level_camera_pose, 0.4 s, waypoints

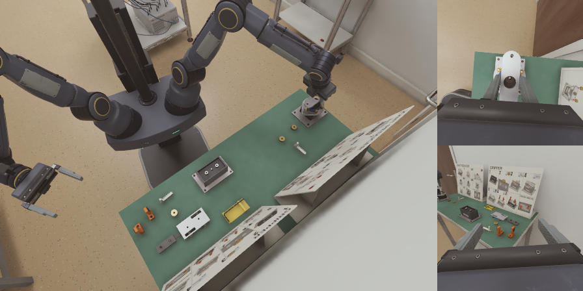R -485 676 189, 92 20 -33, -31 -11 -94, 110. L 356 761 599, 30 93 23, 60 0 -80, 37. Base. Camera 890, -4 89 45, 100 4 0
R379669297592520467469489406110 L589690400530593523560500420037 B500500500

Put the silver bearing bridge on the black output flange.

L590693400530593523560500420027
